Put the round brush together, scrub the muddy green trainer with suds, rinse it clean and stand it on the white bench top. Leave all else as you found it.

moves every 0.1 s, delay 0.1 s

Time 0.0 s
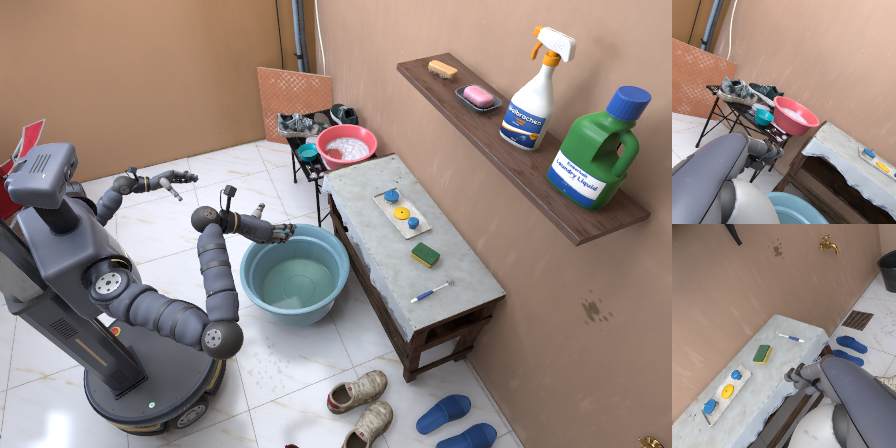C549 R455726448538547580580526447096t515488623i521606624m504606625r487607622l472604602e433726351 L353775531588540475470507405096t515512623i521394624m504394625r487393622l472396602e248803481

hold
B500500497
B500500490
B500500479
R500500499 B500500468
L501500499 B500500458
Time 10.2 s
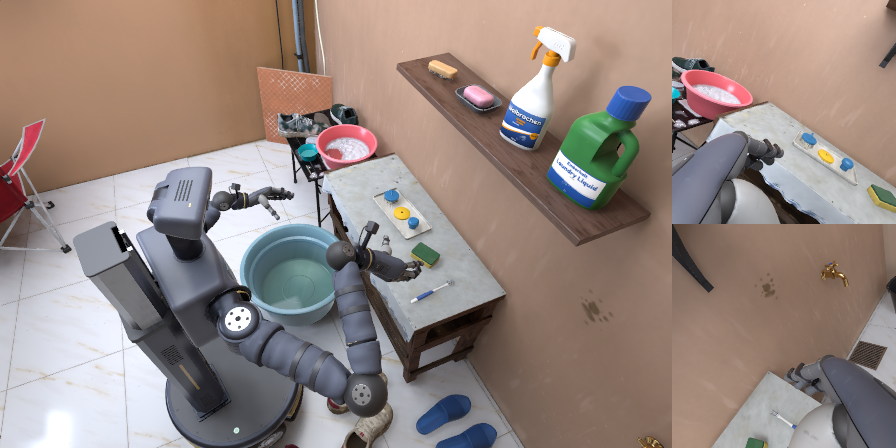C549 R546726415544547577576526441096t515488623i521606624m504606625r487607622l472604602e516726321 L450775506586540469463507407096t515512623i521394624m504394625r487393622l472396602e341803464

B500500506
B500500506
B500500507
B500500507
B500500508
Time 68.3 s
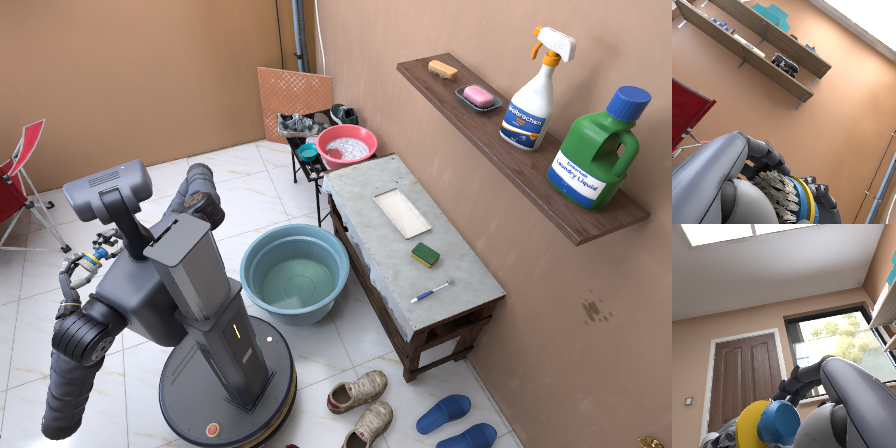C549 R292787462452499412454415526037t511521624i524572626m507574626r491541557l479540552e371757529 L286784448548496587577550460049t519484624i520423625m504418625r487419622l473422610e312798325

R500499499499500500500t509511499i499497499m499494498 Lt494498499m501502500
Rt507516497i499494498m500492497r499502499l500501500 Lm501501500r501501499
Rt506524494i499490498m500488496 Lt496500500i500499500m500500501
Rt506532490i498485497m500485495 Lr500501500
Rt506536488i498484496m499484494 Lt497501500r500501500
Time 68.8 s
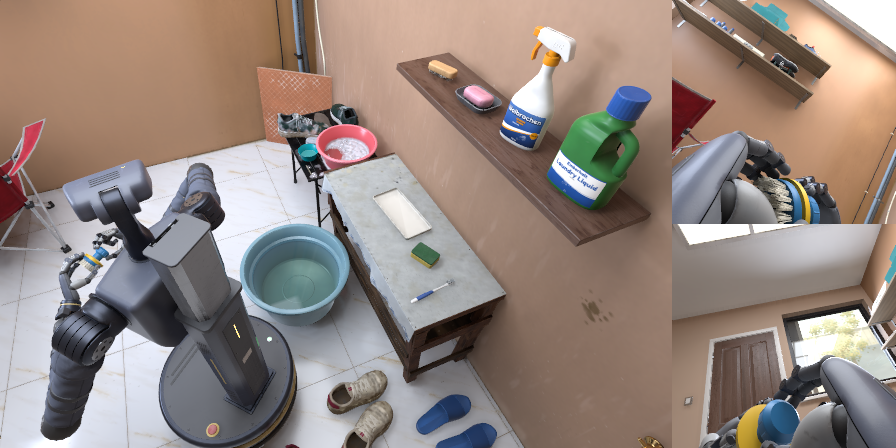C549 R292787462452498412453416527037t516521624i524572625m506573625r490542556l478541551e371757529 L286784448549496587577550460050t517484624i521420626m504418625r488418621l473422610e312798325

Rt505535488 Lt499500500r500501500
Rt504533489i498485496m500485495 Lt500500499m500500499r500499500l500499500
R500499499t503530491i499486497m501487496 Lt500501500i500498500m501498499r500498500l500498500
Rt502527492i499488497m501488496 Lt500503500i500496500m501497499r500496500l500496500
Rt501524494i499490498m500490497 Lt499504500i500495500m500496500r500495500l500496500
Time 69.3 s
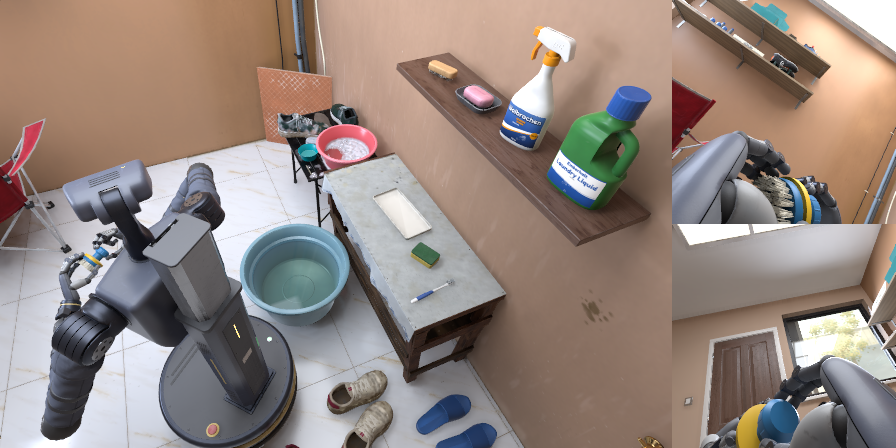C549 R292787462452498412453416527036t518521624i523573625m506572625r490543556l478541551e371757529 L286785448549496587577550460052t518485624i521419626m505416625r488416622l473421610e312798325

Rt501521495i499491498m500491498l500500499 Lt498513500i500491500m500491500r500491500l500489499
Rt500519495i499492498m500492498 Lt497514500m499494501r500494500l500490499
Rt500518496 Lt498510500l500492499
Rm500492498 Lt499503500l500497499
Rt500522494i499490498m500490497 Lt500499500
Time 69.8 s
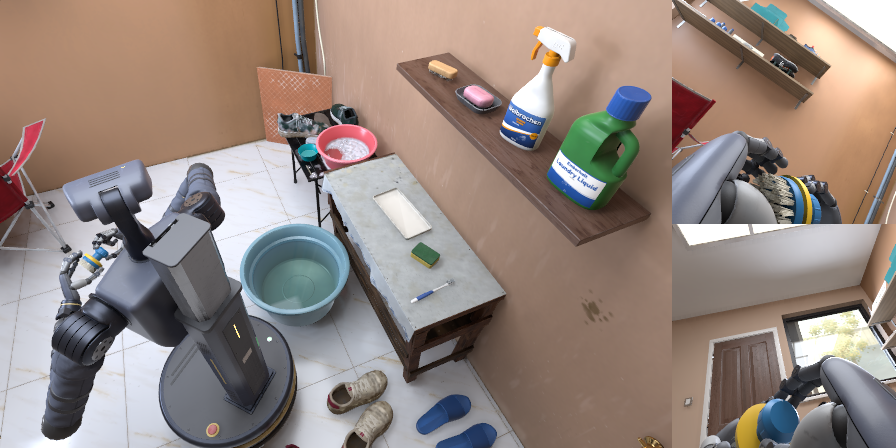C549 R292787461452498412454416527037t518521624i523573625m506573625r490543556l478541550e371757529 L286785448548496587577550460075t515499624i521409626m504409626r488408622l472409608e312798325

Rt501526493i499489498m500488497 L499501500501500499500
Rt501527492i499488497m500488496 L498504501502501499500
Rt501528492m500487496 L498506501504501499500
L498507501504501498500
Rt501527492m500488496 L498507501504501498500
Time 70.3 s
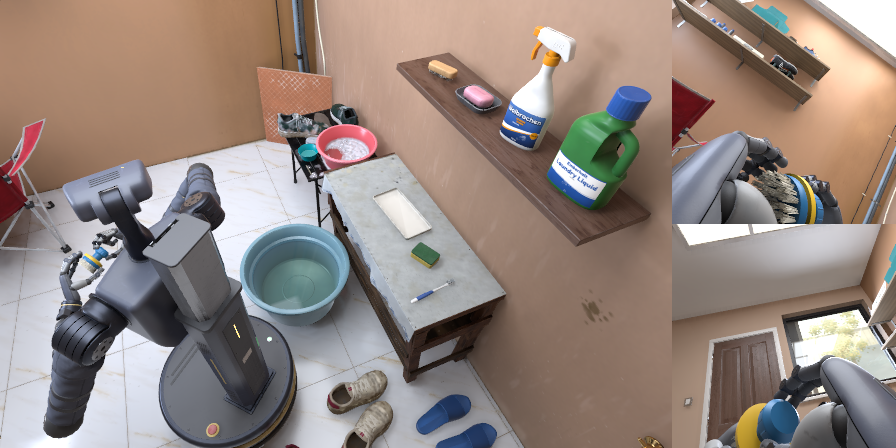C549 R292787461452498412454416527036t517521624i524573625m506572625r490543556l478541550e371757529 L285786448549492587577551461074t515498624i521409626m504409626r488408622l472407608e313799328

Rt501526492i499489498 L498505502503501498500
hold
Rt500525493m500489496
Rt500524494 L500500499
Rt500523494i498490498
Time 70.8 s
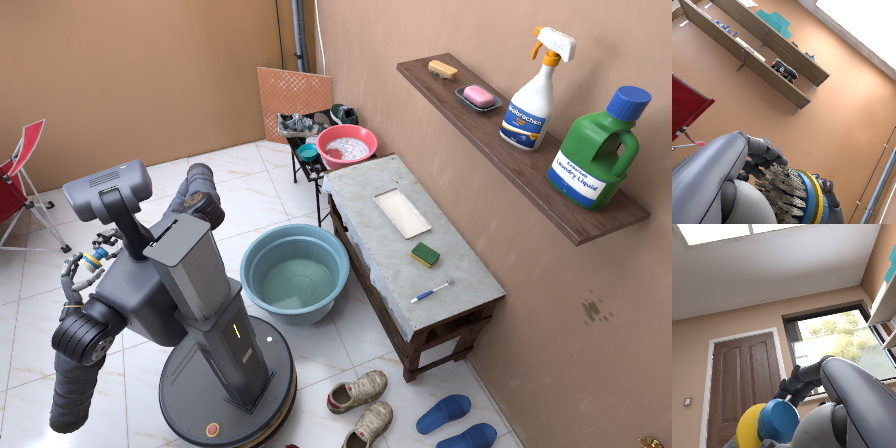C549 R292787461452498412454416527036t516522624i524573625m506573625r490543556l478541550e371757529 L285788449550488586578550462074t515498624i521409626m504409626r488408622l472407608e314800330

Rt501522494m500489497 L500500500
Rt501521494i499491498m500490497
hold
Rt501523494i499490498m500489497 L500501500
Rt501526493i499489498m500488497
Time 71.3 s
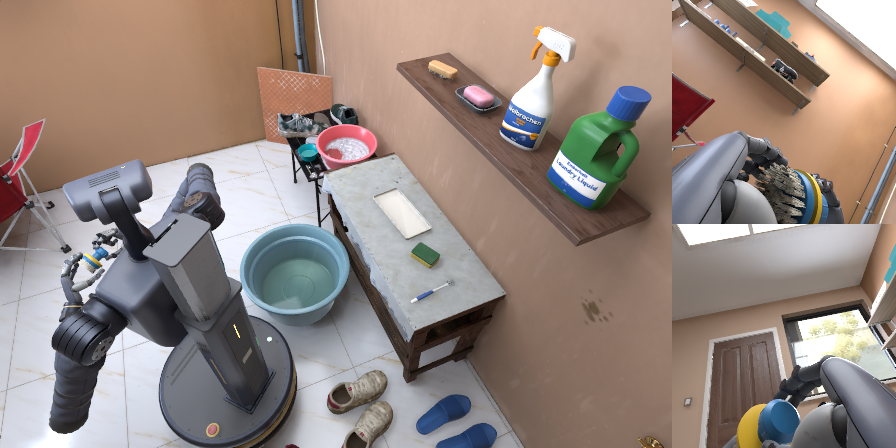C549 R292787461452498412454416527037t516521624i524573625m506573625r490543556l478541550e371757529 L285788449550488586578550462074t515498624i521409626m504409626r488408622l472407608e314800330

Rt502528492i499488497m500487496
Rt502527492
hold
Rt502525493i498489498 L500500500501502500500t500491500i500507500m500507500r500507500l500507501
L499499500503504499500t500487500i500511500m500512500r500512500l500512501
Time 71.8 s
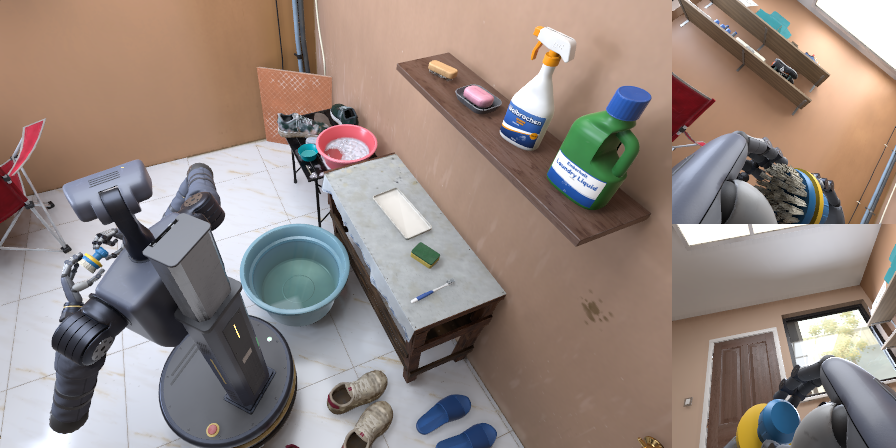C549 R292787461452498412454416527036t515521624i524572625m506573625r490543556l478541550e371757529 L285788449550488586578550462074t515498624i521409626m504409626r488408622l472407608e313800330

L498499500504504498500t499488500i500511500m500512500l500508501
Rt502524494m500488497 Lt500491500i500503500m500502499r500505500
Ri499490498m500489497 L500500500501501500500t501476497i499509499m500504499
Rt501523494 Lt503459490i499518498m500508498
Rt501522495 Lt503457487i499522496m501512497
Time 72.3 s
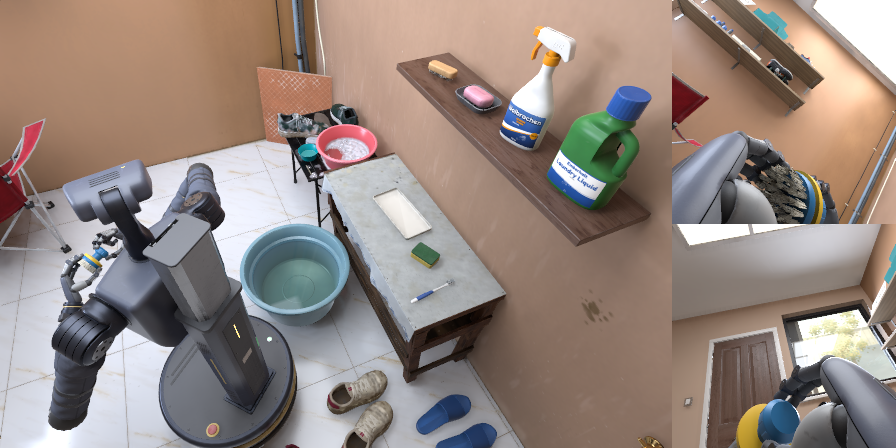C549 R292787461452498412454416527036t515521624i524573625m506573625r490543556l478541550e371757529 L285788449554483583577551460056t515487624i521417626m504415625r488419622l472417610e312800332

Rt501521495i499491498m500489497 Lt504456486i499526495m501517497r500501500l500502500
Rm500490497 Li499528494m501519496r500505500l500505500
Rt501520495 Lt503460487i499526495m501518496
R501500500498501497500 Lt503464490i499522497m501514498r500505499
R501500500494502491500 Lt502471493i499517498m501511498
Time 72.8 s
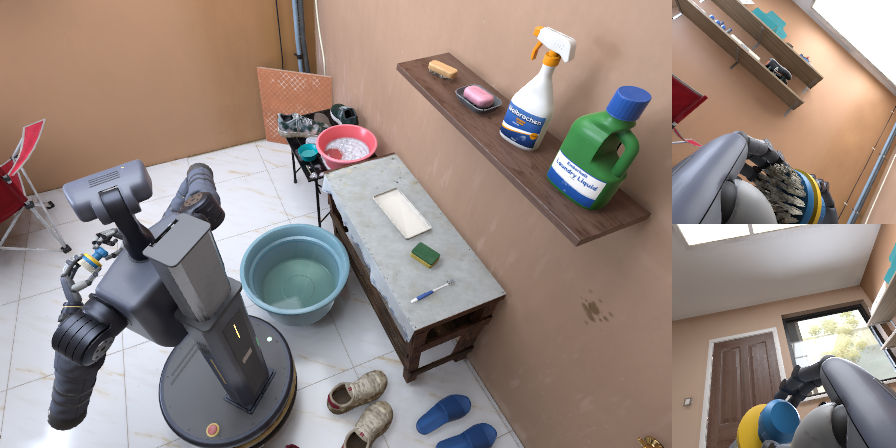C549 R292787461452498412453416527037t515521624i524573625m506573625r490543556l478541550e372757529 L285788449554484582576551460054t516486624i521418625m503416625r488421622l472421610e312800332

R501500500491503487500t502521495m500489497 Lt500478496i499513499m501509499r500503499
R502500499490503485500 Lt498483497i500510499m501507499r500501500
R501500499490503484500t505522494i499490498m500488496 Lt497485498i500509499
R501499500490503484500e509494505 Li500511499m501508499
R501499500492503487500t509521495i498492498 Lt496478497i500513499m501509499
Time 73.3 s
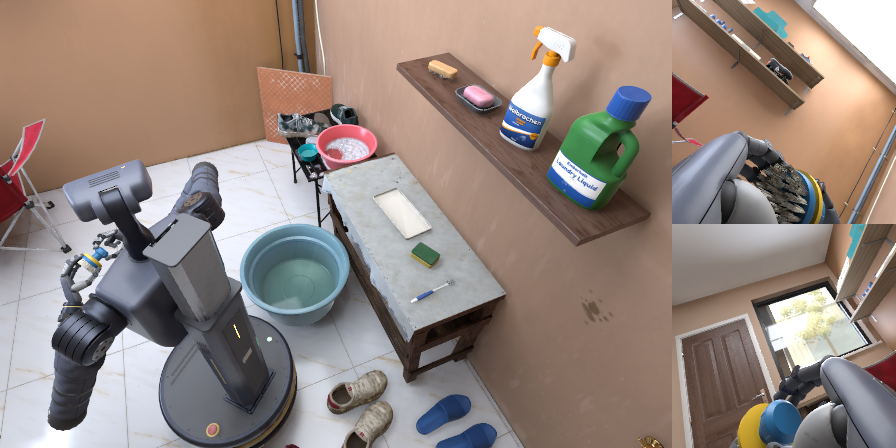C549 R292787461447497415436435542036t510522624i524572625m506574626r490543556l478541550e377756531 L284788449554484583577550460055t518487624i521418625m503416625r487422621l472422610e312800331

R501499500495501493500t511520495 Lt497468493i500517498m501512498r500503500
Lt496464491i500519497m501512498
Rt512520496 Li500520497m501514498
Rt512522495 Lt495465491i499519497r501503500
R500500500498501496500 Lt495468492i499518497m502513497
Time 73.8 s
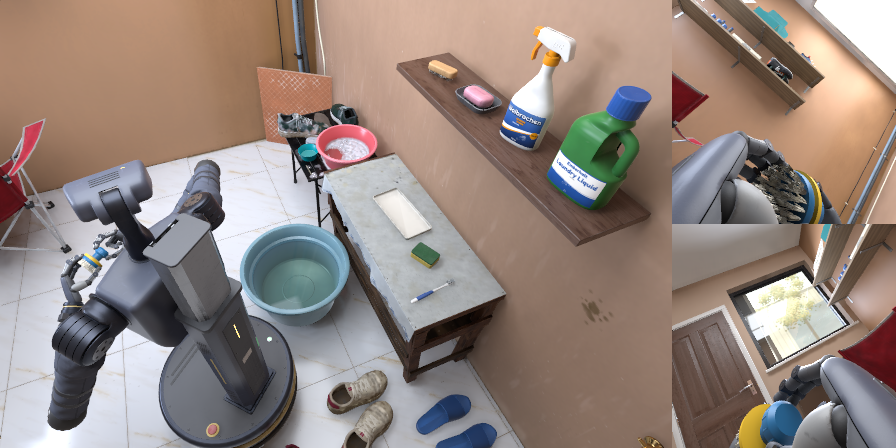C549 R293786461446496416432443546036t512522624i524571625m507575626r490543556l478541550e378756531 L285788449554484583577550460054t519487625i521419625m503417626r487423622l472422610e312800331

R500500500494502490500 Lt494471493i499516498m502512498
R500499500490503486500t510522494m499486495 Lt493474494i500514498m502510498
R500499500489503484500 Lt492476495
R500499500491502486500 Lt493477496i500512499r501502500
Rt502519495i499495500m499483495 Lt497478496i500510499m502509498r501502499
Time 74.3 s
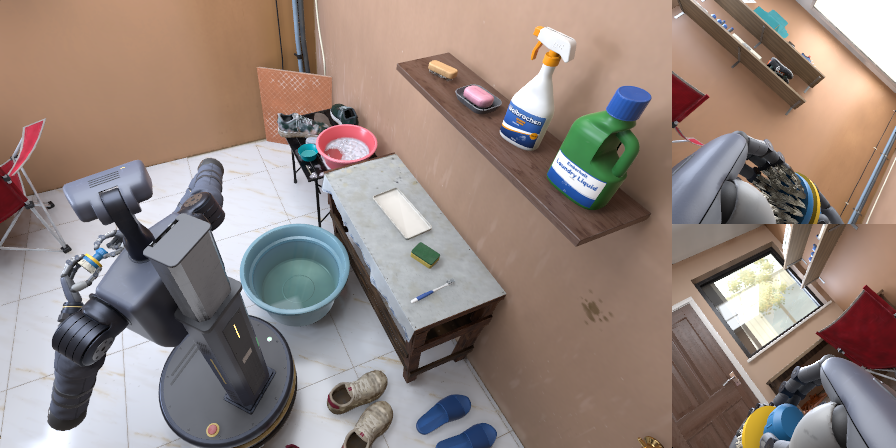C549 R292786461442497419424467556023t523531622i522566623m506573625r490543556l478541550e382754533 L285788449554484583577550460055t511489624i521420625m504417626r488422622l472422610e312800331

R501501501t497508499i500497500m499485496 Lt501477497i500508499
R501501500500500499500t493505499i501499500m500490498 Lt504476497m501508499
Rt492500501i501501501m501493499 Lt506472496i499509499m500509499r500502500
Rt493497501i501503501m501495499 Lt507469495i499510499
Rt495496501i500504501l501500501 Lt507468494m500510498
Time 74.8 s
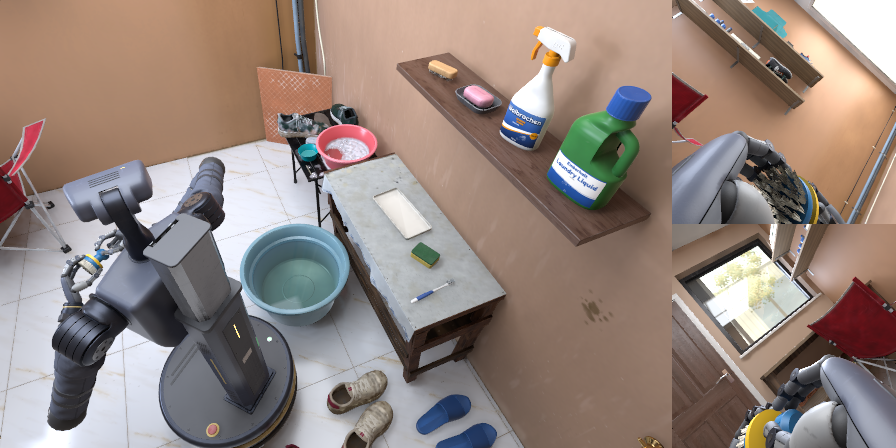C549 R292786461442497419423469556017t520535622i523565624m507571626r490543556l478541550e383754533 L285788449554484582576551460055t510489624i522421626m504417625r488421622l472422610e312800331

Rt495499500i501500500m500493498 Li499511498
Rt495497501m500494499r500500501 Lt507470494
Ri500499500r500499502l500500501
Rt496493502i500503501m500498500 Lt507472495
R501502499t495485502i500510501m500505500r500500504l501499503
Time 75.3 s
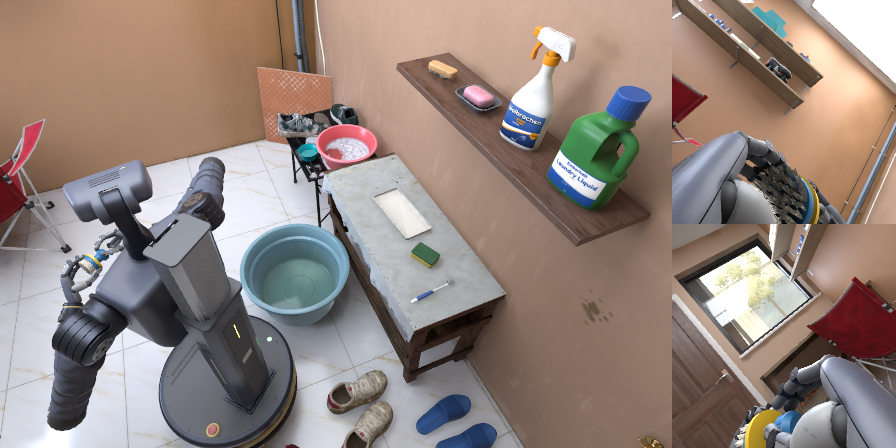C549 R292786461442497419423469556019t519533623i524566625m507570626r490542558l478541552e383754533 L285789449554484582576551459054t514489624i522420625m503418625r488422622l472422610e312800331

Rt496479502i500515501m500511500r500499504l501498506 Lt505473496i498510499m501509499
Rt497482500i500514500m499511499r501497505l500499504 Lt503474496m501508499
Rt499488500m499509499r500498504l500499502
Rt500495499m499504499r500499504l500500502 Lt501475496
Rt500499500m500501500r500500502 Lt501474495i499513498m501510498r500502500
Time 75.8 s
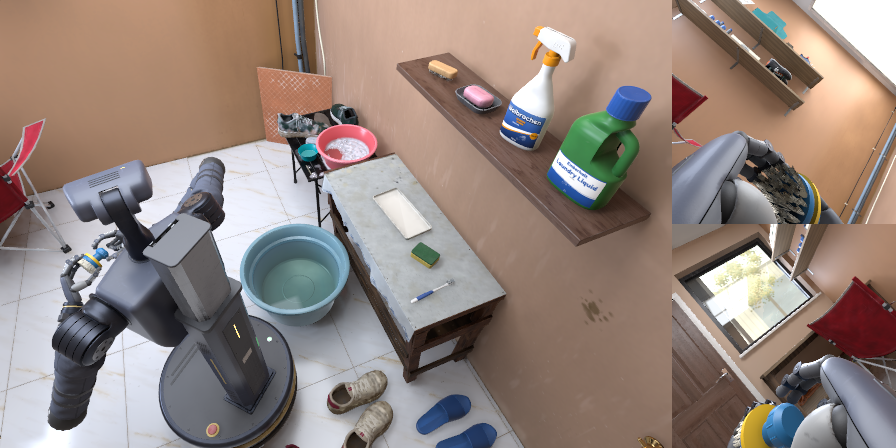C549 R292786461442497419423469556057t515511624i524582625m506584625r490540564l478539557e383754533 L284788449554484583576551460055t517488624i521419626m503417625r488422622l472422610e312800332

Rm500499500r500500502
R500501500502499503500l500500501
R499502501505498507500 Lt500473495
R499504501507498510500e491502497
R499505501508497512500l501500501e488503496
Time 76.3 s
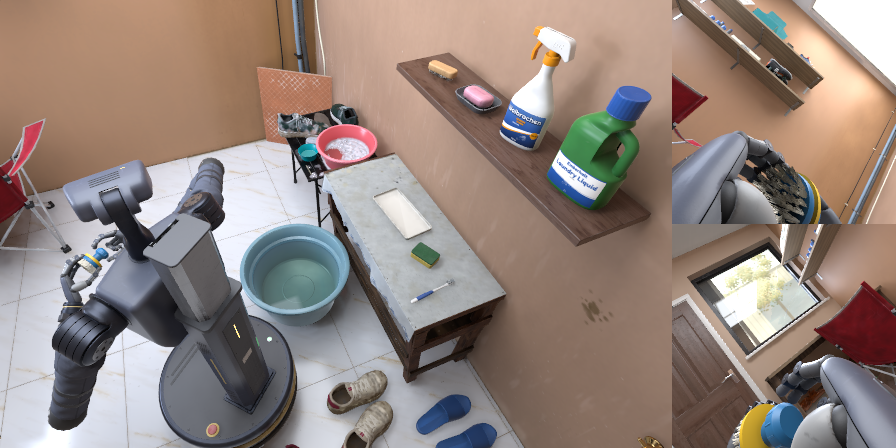C549 R292787462444498417425459552056t515511624i524582625m506583625r490540566l478539559e381755532 L284788449554484583577551460054t516488624i521419625m503417625r488422622l472422610e312800332

R499505501509496513500
R498506502509496513500
R498505501508496511500
R499504501506497509500
R500502500504498506500
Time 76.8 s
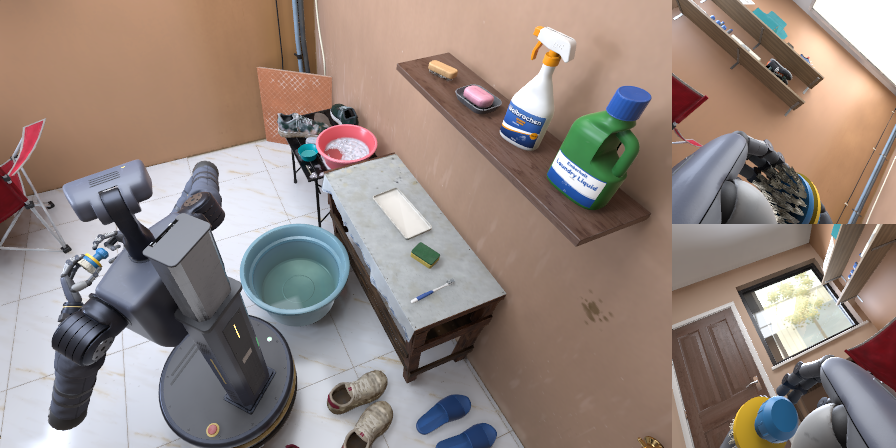C549 R292790462450499413433437540056t515511624i524582625m506583625r490540566l479539559e376757530 L284788449554484583577551460054t516488624i521419625m503417625r488422622l472422610e312800332

hold
hold
R497496497502501499500t500502500i500498500m500498500
R494493493504502498500t500507500i500497500m500497500r500501499
R493494489t500502500i500498500m500498500r500501500
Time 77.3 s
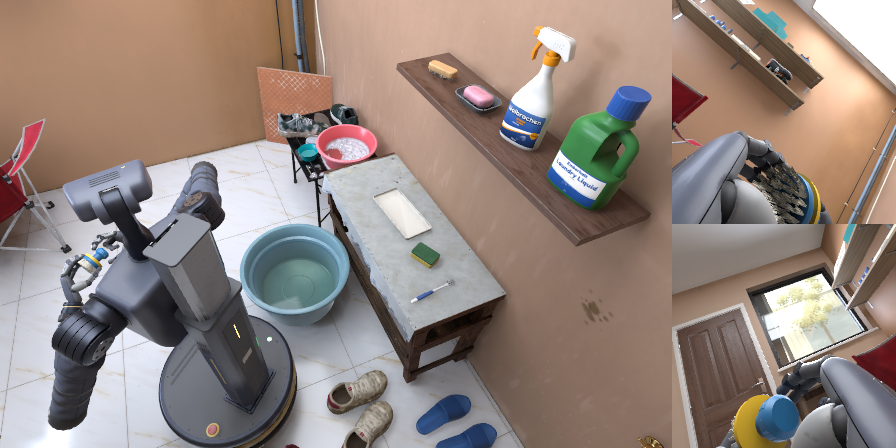C549 R290789461449502414434435537053t515513624i524581625m506581625r490540566l479539559e375756530 L284788449554484583577551460054t516488624i521419625m503417625r488422622l472422610e312800332

R493498489t500510499i500495500m500495499r500501499l500500499
R495500492t500498500i500501500m501500500r500500501l500499500
Ri500501500m500501500 Lt499473495
Ri500502500
Rm500501500
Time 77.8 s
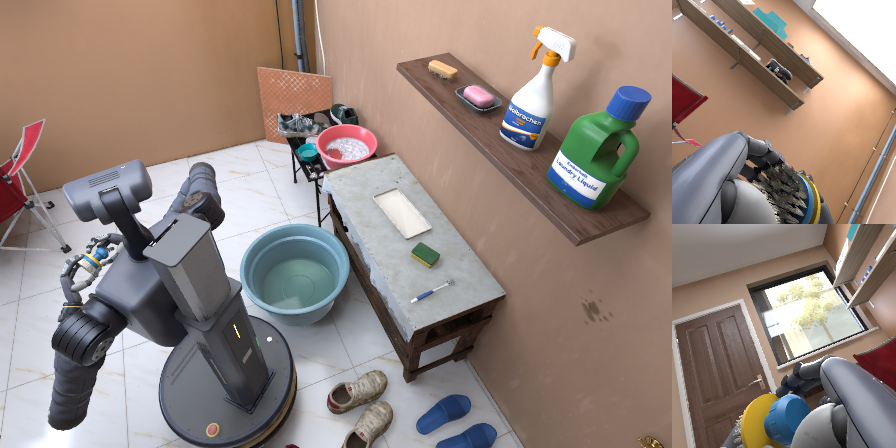C549 R288789457449503414434435537051t515514624i524580625m506580625r490540566l479539560e373757529 L284788449554484583577551460054t515488624i521419625m503417625r487422622l472422610e312800332

Rt500502500i500498500m500499500
Rt500511500i500490500m500490500
Rt500512500i500488500m500488500
Rt500512500i500488500m500488500
Rt500506498i500497499m500497499r500500499 Lt502473496m502510499r500503499
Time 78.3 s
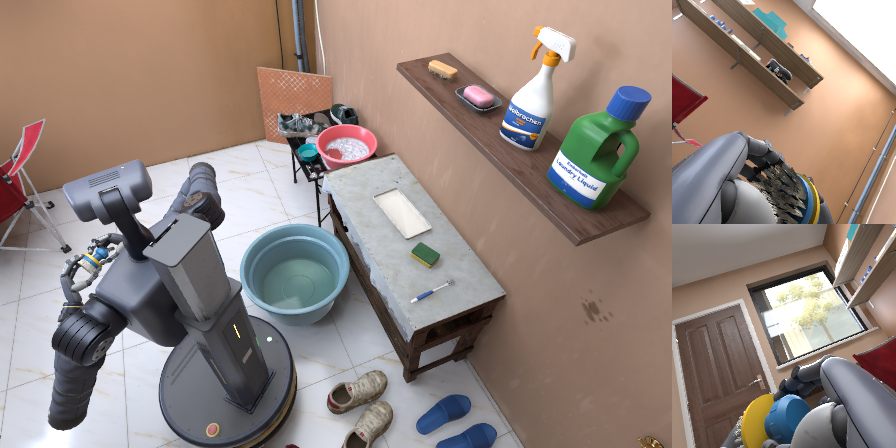C549 R288789458449503414434435537030t515524625i524569625m506570625r490540566l479539560e373757529 L284788449554484583577551460054t514488624i521419625m503417625r487422622l472422610e312800332

Rt502522493i499490497m500491496r500500497l500501498
Rt504536485i498484494m499484493l501500497
Rt505539482i498481494m499482493r500500497
Rt504538482i497481493m499482493r500500497l501501497 Lt503471494i499515498m501512498
Ri497480493r500500497l501500497 L501500500t503470493
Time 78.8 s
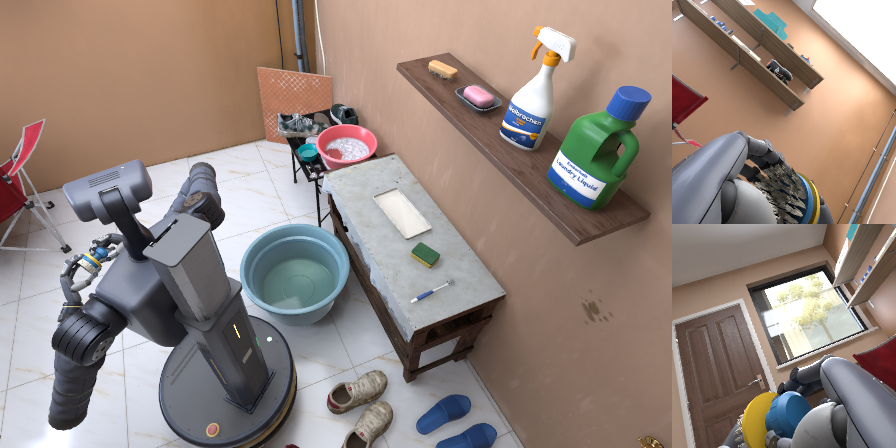C549 R289789457449503414434435537021t516530623i524566624m506566624r490540563l479539556e373757529 L284788449554483583577551461055t514487625i521419625m504416626r487421622l472422610e312800332

Rr500500497 Lt503469493
Rt504535484i497481494r500500497l500500498
Rt503532486i497482494m500484494l500500498 Lt503471494
Rt503529489i498484495m500486495r500501497 Lt503474495i499514498m501511498r500503500
Rt502526490i498485495m500487495l500501498 Lt501488499i500506500m500505500r500501500
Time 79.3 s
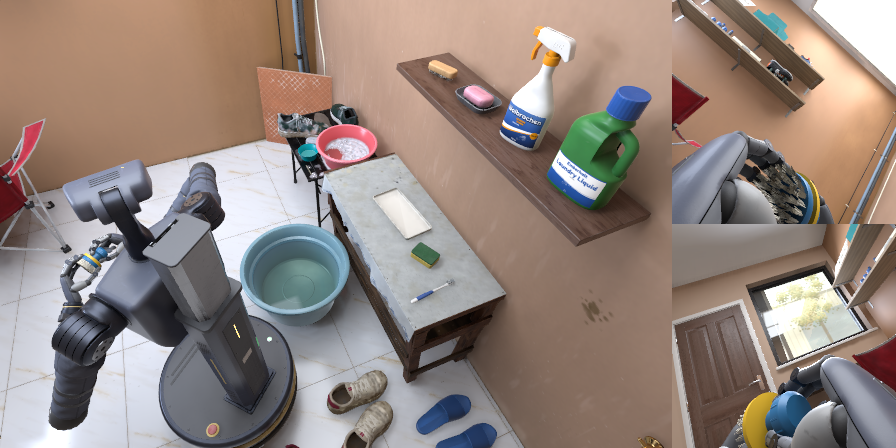C549 R289789457449503414434435537021t516530623i524566625m506566624r491540558l479539553e374757529 L284788449553483583577551461054t515487625i521419625m504416625r487421622l472422610e312800332

Rt502524492i499486496m500488496 Lt499500500i500499500m500499500r500499500
Rt501523492i498487496m500489496r499501499 Lt500502500i500498500m500498500r500498500l500498500
Rt501522492l500501499 Lt500503500i500497500m500497500r500497500l500496500
Ri498488497r499501499 Lt500504500i500497500m500497500r500496500l500495500
Rt502525491i498487496m500488495r500501499 Lt500510500i500491500m500491500r500489500l500489499
Rt503528490i498485496m500487495r500502499l500501500 Li500493500m501490500l500490499
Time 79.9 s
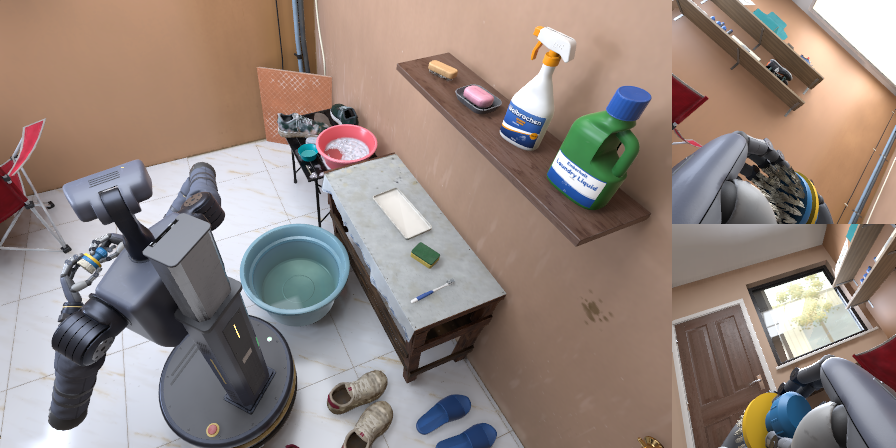C549 R288789457449503414434435537022t515529623i524566625m506567624r490541557l478541551e373757529 L284788449554483583577551460063t514491625i522415626m504412625r487417622l472417610e312800332

Rt503527490 Lt501506500m501494500l500492499
Rt503526491i498486496 Lt501501500m500501500l500497499
Rt503525491m500488495 Lm500505500
Rt502522493i498488496m500490496
hold
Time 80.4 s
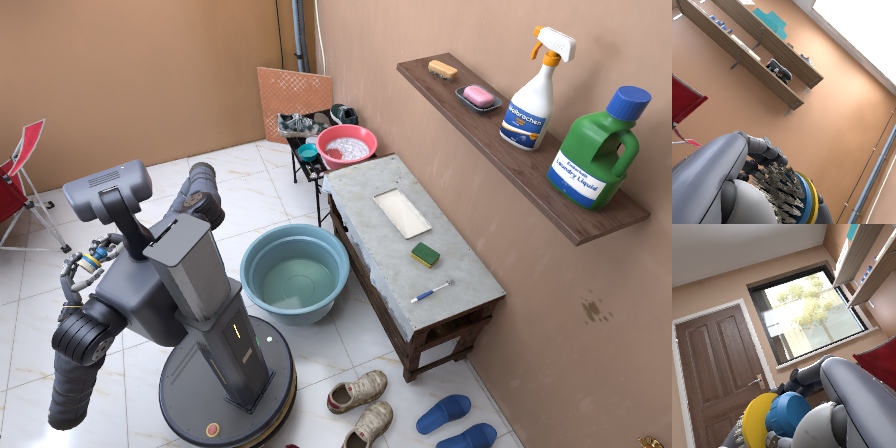C549 R288789457449503414434435537022t515529623i523566625m506567624r490543556l478542551e373757529 L284788449554483583577551460074t515498625i522408626m504408626r487408622l472407608e312800332

L495501492r501500500
Rt502524492m500489496 L487504480
R497499506503501498500t503526491i498487496m500488495e501492503 L477504470497498500500
R492498516507503496500t503527490i498486496m500487495e503485506 L470502465492496499500
R487496525510505494500 L469498468488494499500
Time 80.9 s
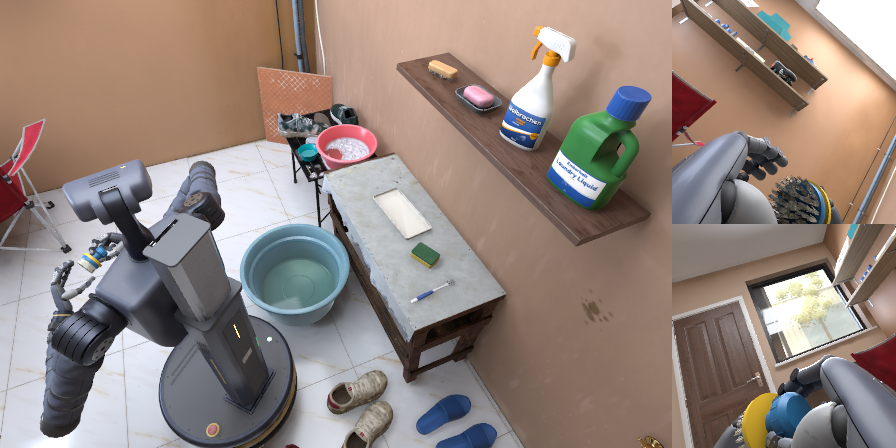C549 R287789460448508415433435535022t515529623i523566625m506566624r490543556l478542551e374754531 L276789438551488585578548460074t515498625i522408626m504409626r488408622l472407608e310795323

R483497531513506492500 L471495476485493499500
R481496534515506491500 L473493483484492499500
R481496535516506491500t503526490 L474493486483492499500
R481497535515506492500 L474493486483492499500
R481497535515506492500t503525491m500488495e503478504 L474492486483491500500
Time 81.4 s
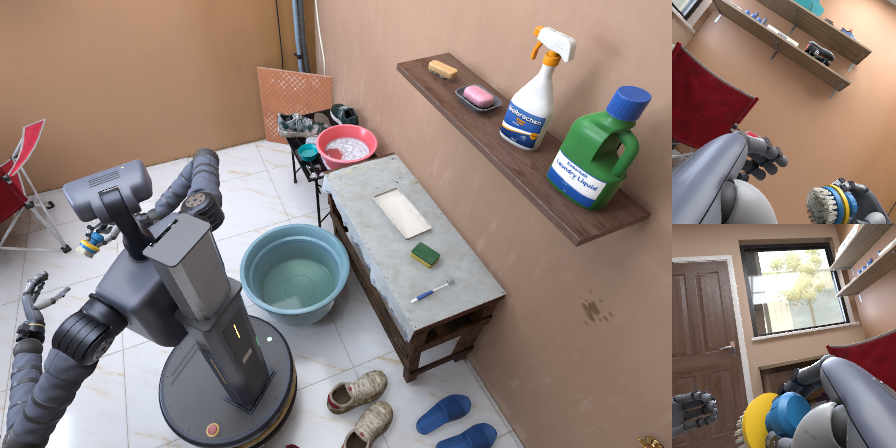C549 R277788478443538427426438526022t515529623i523566625m506566624r490543556l478542551e380742535 L260787428539513591584534459074t515498625i522408626m504409626r488408622l472407608e302780308

R480497534515506491500 L474492486483491500500
R480496534515507491500 L474492486483492499500
R482497532514506492500t502524492i499487496 L475493487484492499500
R484497529513506493500t502523492m499489496 L478494489486493500500
R484497527513505493500 L480494490487494500500
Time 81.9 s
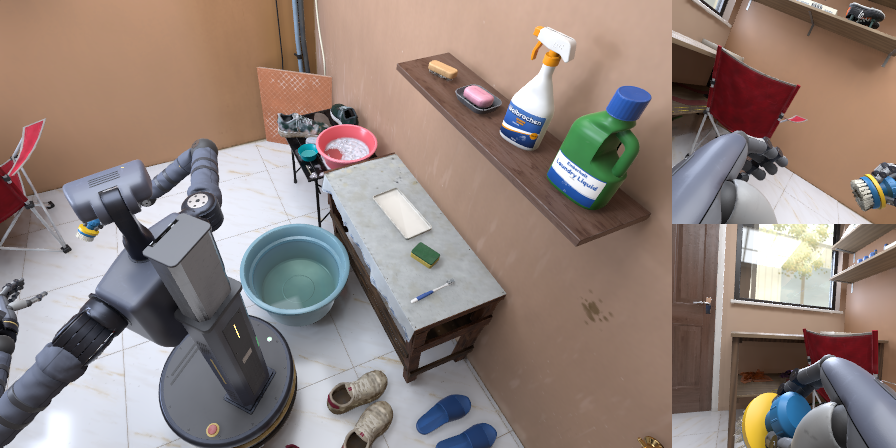C549 R267788496444563447419444519022t515529623i524566625m506567624r490543556l478542551e379734536 L247785421526539588591522464074t515498625i522408626m504409626r488408622l472407608e292757301

R482497529513506493500i498488496e492489499 L482494490488494500500
R481497531514506492500 L484495491490494500500
R483498528513505493500 L491498495494497500500
R487498522510504495500
R493499512505502497500
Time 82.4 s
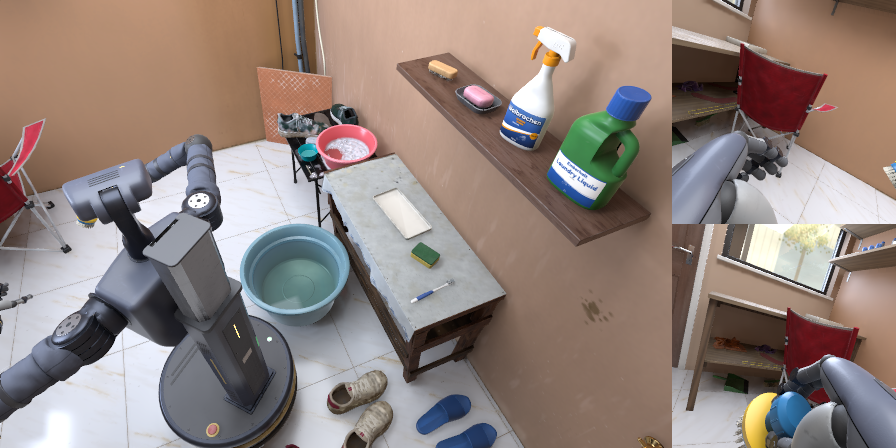C549 R258788511449580468414451515022t515529623i524566625m506566624r490543556l478542551e375729535 L240783418519551584593517468074t515498625i522408626m504409626r488408622l472407608e287742301

R498499504502501499500
L501499500
hold
hold
hold
Rt503524492i498487496m500488495 B502500498
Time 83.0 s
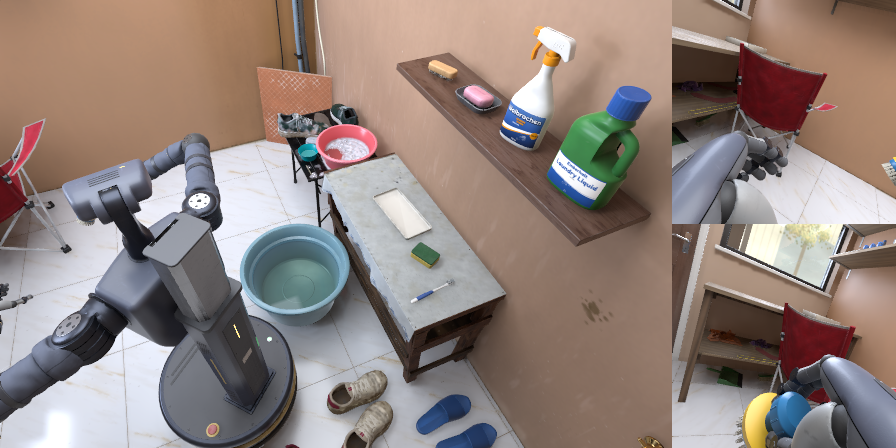C549 R258788512449581470414451514022t515529623i524566625m506566624r490543556l478542551e374728534 L240783418520551584593517468074t515498625i522408626m504409626r488408622l472407608e287742301

B506500494
B511500489
B516500484
B522500479
R501500501 L500500501 B527499473
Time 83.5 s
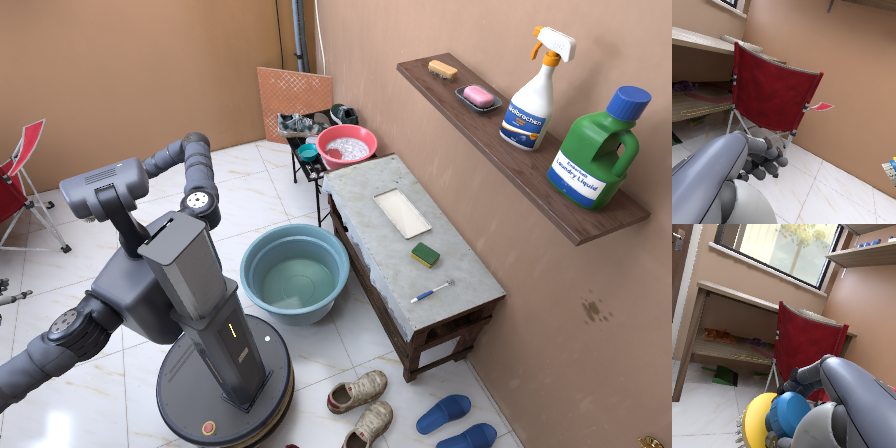C549 R257788519448581471414451517022t515529623i524566625m506566624r490543556l478542551e374728538 L236783425522551583592517465074t515498625i522408626m504409626r488408622l472407608e277742308

B531499468
B535499465
B540499462
B545498456
B549498451
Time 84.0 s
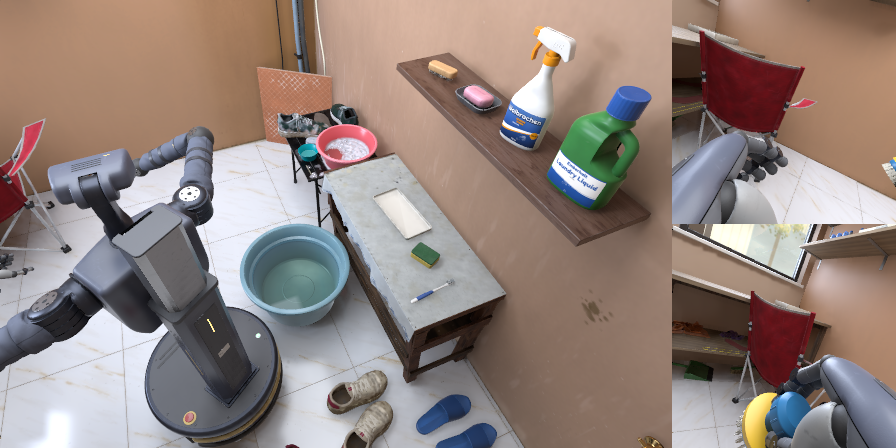C549 R258787544445581478417451528022t515529623i524566625m506566624r490543556l478542551e377728548 L225783453533551579587517453074t515498625i522408626m504409626r488408622l472407608e248742334

L500500502 B553497448
R501500501 B556497446
Rt503523492 B560497443
B563497440
B566496435
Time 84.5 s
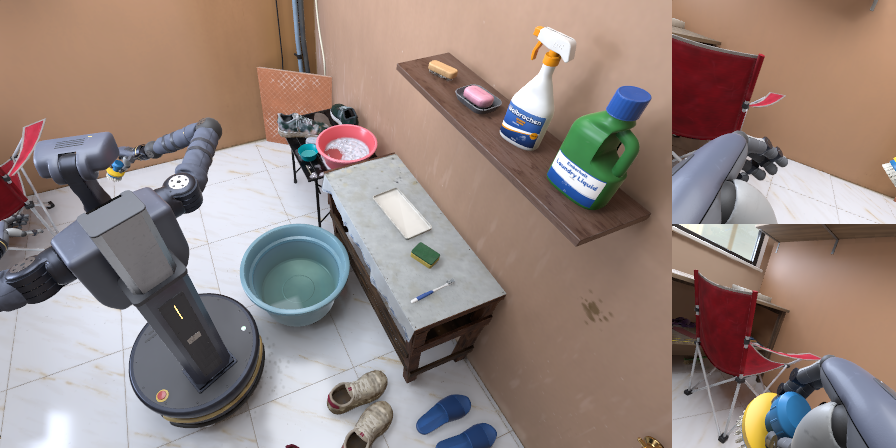C549 R265788583442581490425451544022t515529623i524566625m506566624r490543556l478542551e382728564 L214783501548551571575517437074t515498625i522408626m504409626r488408622l472407608e212742381

L501500501 B568495433
B570495432
B572495432
B574495430
B575495428
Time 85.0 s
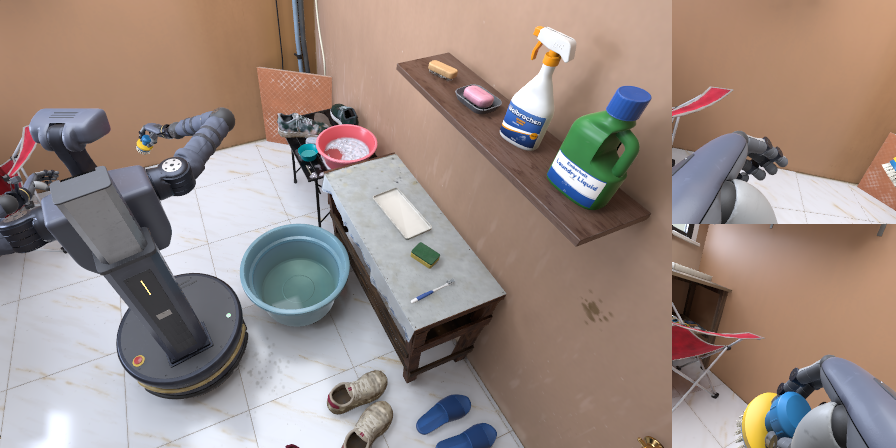C549 R285788629441581505438451562022t515529623i524566625m506566624r490543556l478542551e394728580 L215783562565551556557517419074t515498625i522408626m504409626r488408622l472407608e182742448

Rt503524491i497486495 B575494427
B576494426
R502499500 B576494427
Rt503526490i498485495m500487494 B576494428
Rt503527490i498484495 B576494428
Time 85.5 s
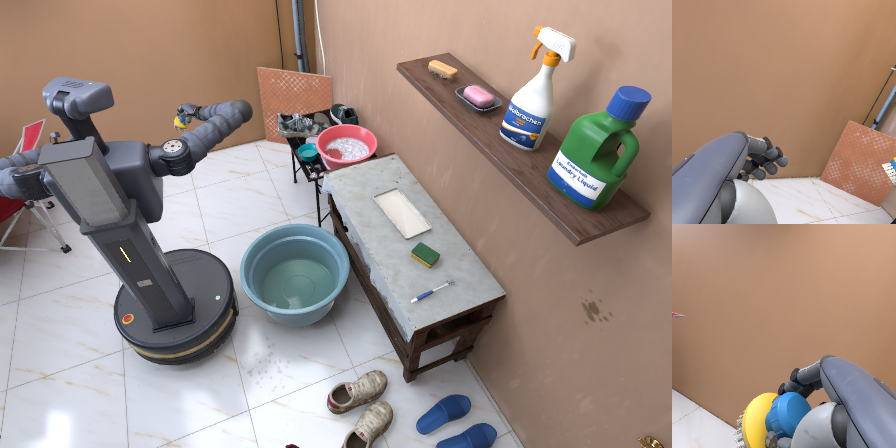C549 R319788671445581521458451577022t515529623i523566625m506566624r490543556l478542551e411729594 L233783626578551536532517407074t515498625i522408626m504409626r488408622l472407608e170742525

Rt503528490 B575494429
B573495430
Rt503527490 B571495432
B570495433
Rt503525491i498485495m500487495 B568495435
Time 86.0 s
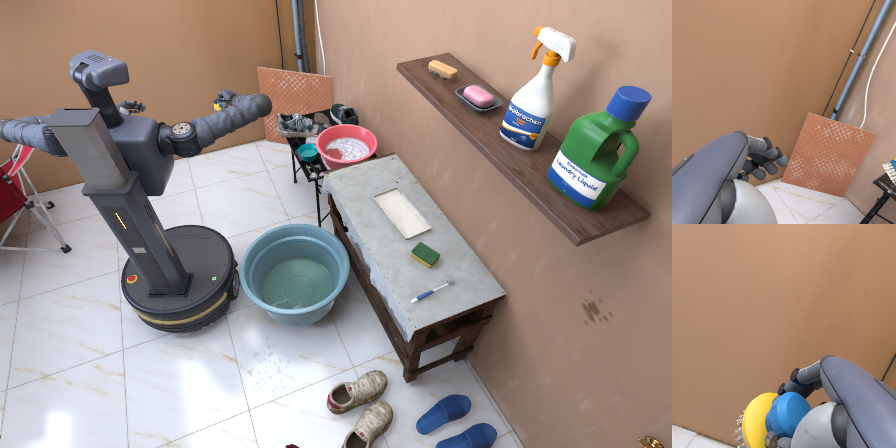C549 R362788701452581535480451585022t515529623i523566625m506566624r490543556l478542551e429729602 L267783681585551514506517402074t515498625i522408626m504409626r488408622l472407608e179742600

B565495439
R500499500 B562496442
B559496446
B555497449
B552497453
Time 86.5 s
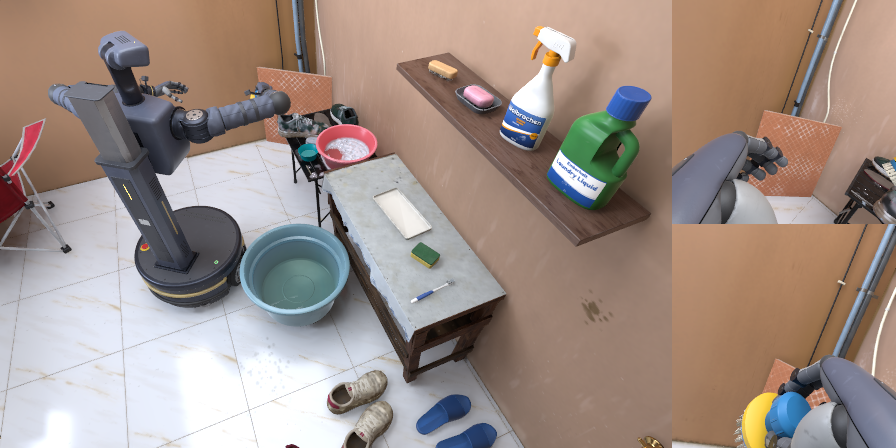C549 R404788717462581545500451587022t516529623i523566625m506566624r490543556l478542551e446729605 L308783719586551494483517403074t515498625i522408626m504409626r488408622l472407608e202742659

R499499499 L499499499 B548497457
B544498461
Rt502524491i498486495m500488495 B539498467
B535499471
B531499475
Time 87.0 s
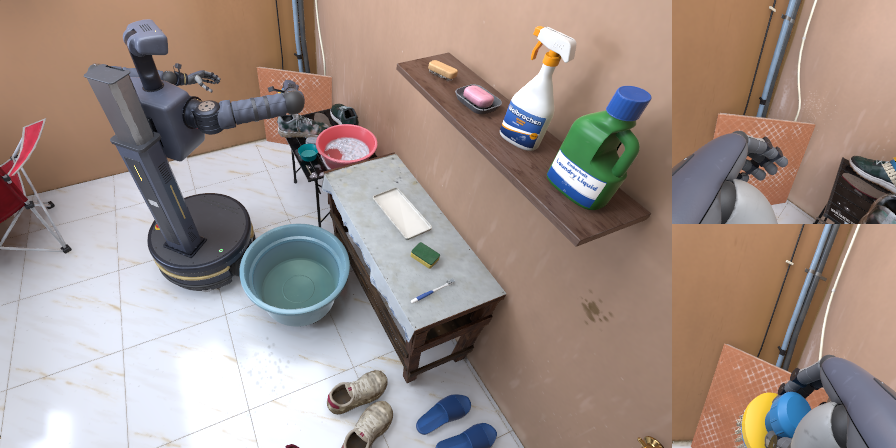C549 R436788722470581551515451586022t515529623i523566625m506566624r490543556l478542551e458728605 L341783740583551480467517407074t515498625i522408626m504409626r488408622l472407608e226742697

R500499500t502526491i499485496m500487495 B526499480
Rt502527490i499485495 B521500484
R498498500 L498499499 B515500489
Rt502526491 B510500492
Rt502525492 B505500494
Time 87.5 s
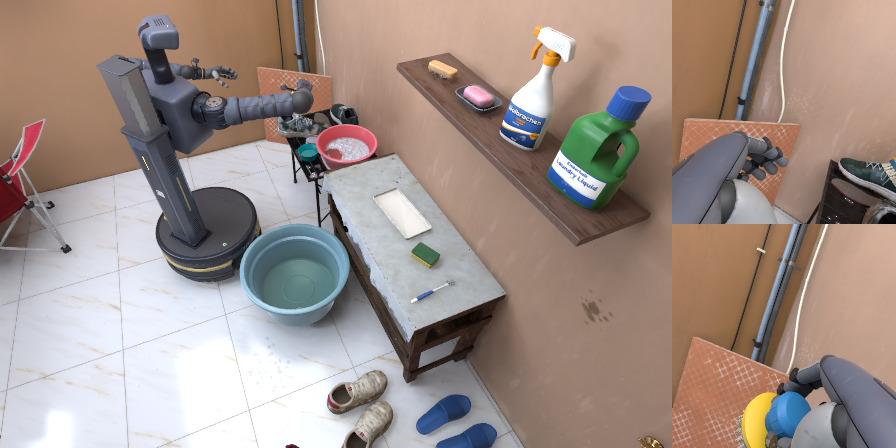C549 R450788724473581553521451585021t515529623i524565625m507567624r490543556l478542551e464728607 L357784749582551474461517409074t515498625i522408626m504409626r488408622l472407608e237741711

hold
Rt502524492i497487496m499488495 L500500500
Rt503523492
R500500500
hold
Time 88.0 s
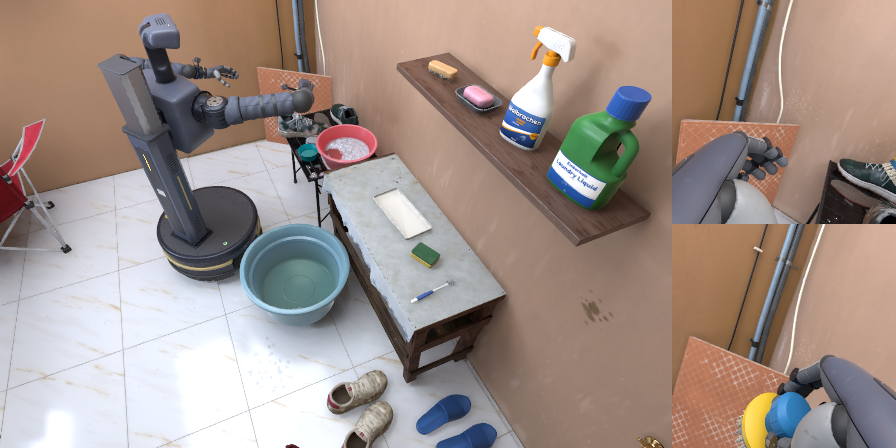C549 R451787724474581553521451585022t515529624i523566625m506566624r490543556l478542551e464728606 L358783749582551474461517410074t515498625i522408626m504409626r488408622l472407608e238742712

Rt503525491i498486495
hold
hold
R508498490497501502500e503508486 L510503494500498503500t500505500i499495500m500495500r500495500l500495498
R518497480494503503500t503526490i498485495m500487494e505522469 L521507488500496505500t500513499i499487499m500486500r500487500l500489495e508496506
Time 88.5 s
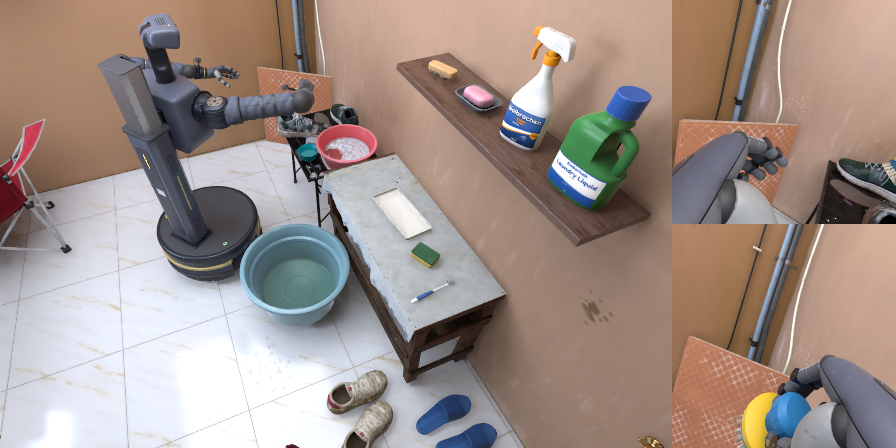C549 R451788723474581553522452585022t515529624i523566625m506566624r490543556l478542551e464729604 L358784749582552474461517410074t515498625i522408626m504408626r488408622l472407608e239741713

R530495469491505505500e504523460 L533510481500495508500t500514499i500487499m500486500r500489500e528496518
R534494462490506506500 L539513477499493510500r500492500l500493496e538495522
R535492460489507506500 L542513477499493510500r500496500
R535494460489508506500m499486494 L542514477499493510500
R534496460490511504500 L542514476500492511500
